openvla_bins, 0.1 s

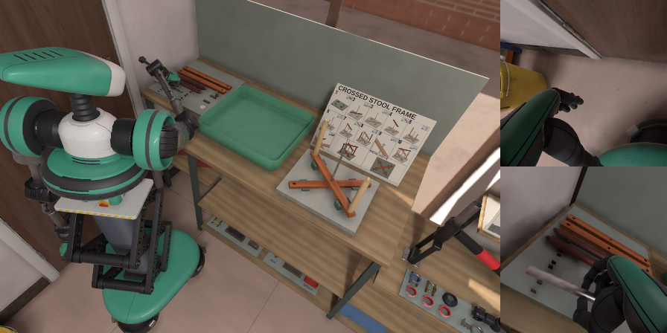R -422 -409 1558, -21 55 81, 56 -61 56, 1, tips 18 34 106, 20 57 108, 6 44 64, -10 40 58, -21 41 52. L -886 443 1553, 42 59 69, 86 -51 -9, 96, tips 15 12 123, 21 -106 124, 4 -106 125, -13 -107 122, -28 -104 102. Base. Camera 1829, 6 -66 -75

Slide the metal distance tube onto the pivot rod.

138 122 119 128 136 116 0 128 128 128 128 128 128 128 128 128 128 128 128 128 128 128 128 128 128 128 128 128 255 128 128 128 128 128 128 128 128 128 128 128 128 128 128 128 128 128 128
